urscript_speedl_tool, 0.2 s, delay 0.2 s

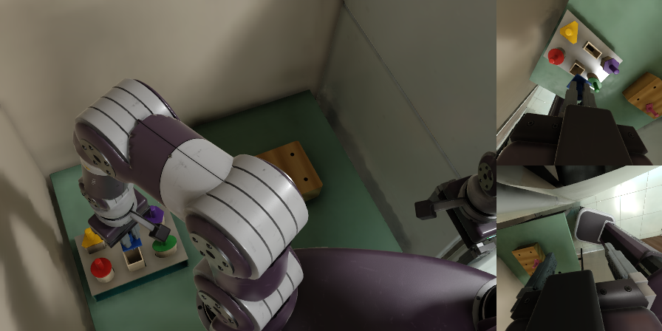R 381 861 342, 0 100 0, 35 0 -94, 94. L -173 986 376, 1 100 1, 65 -1 76, 12. Base. Camera 1175, 5 88 47, 100 -5 0

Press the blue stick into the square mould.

speedl(in_tool([0.001, -0.002, 0.001, 0.00, 0.00, 0.00]), a=5) # right
rq_move(0) # right
speedl(in_tool([-0.001, 0.002, -0.001, 0.00, 0.00, 0.00]), a=5) # left
rq_move(254) # left
set_base([0.000, 0.000, 0.00])
